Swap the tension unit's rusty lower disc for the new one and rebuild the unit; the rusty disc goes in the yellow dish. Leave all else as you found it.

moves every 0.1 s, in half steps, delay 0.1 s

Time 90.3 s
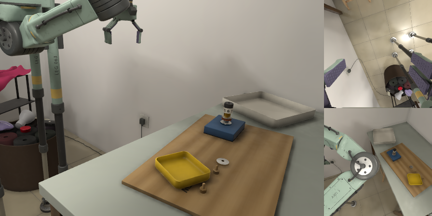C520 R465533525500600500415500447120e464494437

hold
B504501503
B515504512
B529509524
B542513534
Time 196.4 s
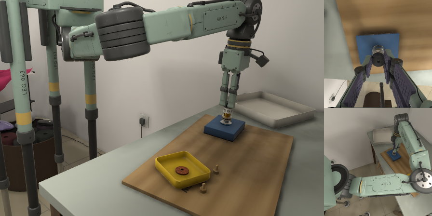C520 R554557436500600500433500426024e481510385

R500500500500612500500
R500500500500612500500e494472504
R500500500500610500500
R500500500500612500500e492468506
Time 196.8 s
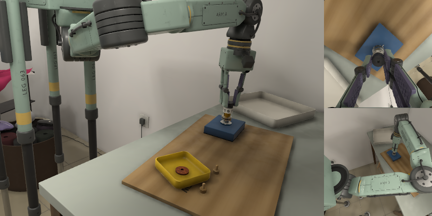C520 R554557436500600500400500499024e479505386

R500500500500614500500
R500500500500614500500e492468508
R500500500500612500500e498494502
R500500500500612500500
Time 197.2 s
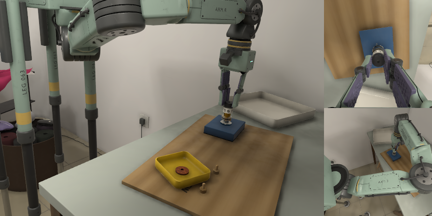C520 R554557436500600500431500572024e478498387

R500500500500612500500
R500500500500614500500e502506498
R500500500500610500500
R500500500500612500500e502502500
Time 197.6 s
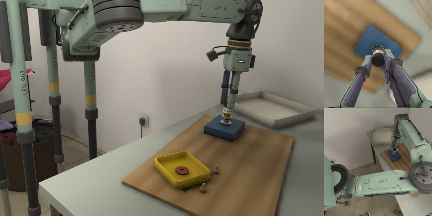C520 R554557436500600500497500600024e478499387

R500500500498614500500e500500500
R500500500498614500500
R500500500500614500500e502504500
R500500500500612500500
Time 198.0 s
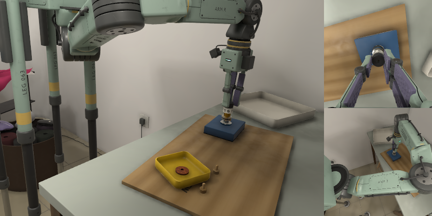C520 R554557436500600500578500562024e478498387

R500500500500612500500
R500500500498610500500e502500500
R500500500498612500500
R500500500500606500500
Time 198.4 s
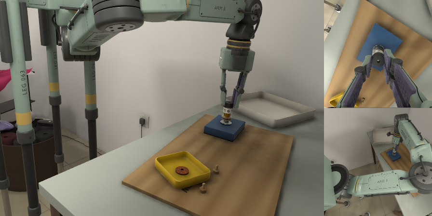C520 R554557436500600500599500486024e478498387

R500500500500566500500
R500500500500524500500
hold
hold
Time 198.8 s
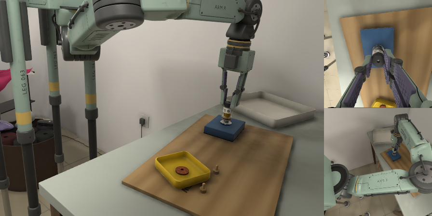C520 R554557436500600500580500440024e477496388

R500500498500496500510
R500500498500486500508
R500500498500450500500
R500500500500412500500e504524494
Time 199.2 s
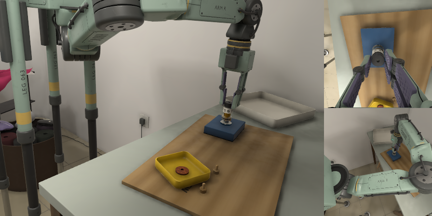C520 R554557436500600500584500446031e477497388

R500500500500392500500
R500500500500388500500e506528494
R500500500500390500500
R500500500500390500500e506524496
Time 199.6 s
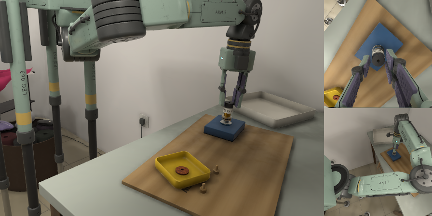C520 R554557436500600500598500521032e478503386

R500500500500388500500
R500500498500390500500e508522498
R500500500500390500500
R500500500500388500500e510524500
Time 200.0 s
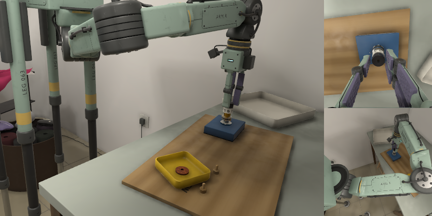C520 R554557436500600500560500580032e480508385

R502502500500388500500
R502500500500388500500e506516500
R500500500500388500500e498486502
R500500500498388500500e494482500
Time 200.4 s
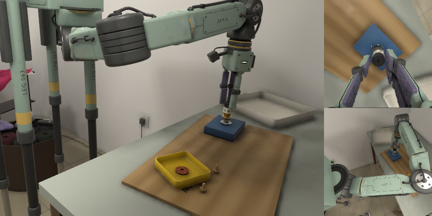C520 R554557436500600501472499596032e481513385

R500500500500390500500
R502500502500388500500e506516500
R502502502500388500500e500490502
R500500502500390500500e498484502
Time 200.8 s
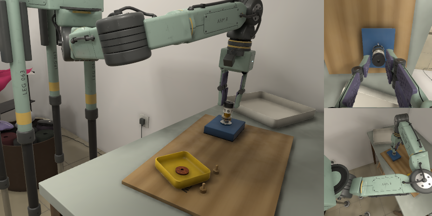C520 R554557436500600500411500545032e481513385

R500498500500388500500
R500500500500388500500e502516498
R500502500500390500500e498496500
R498500500500388500500e498486502
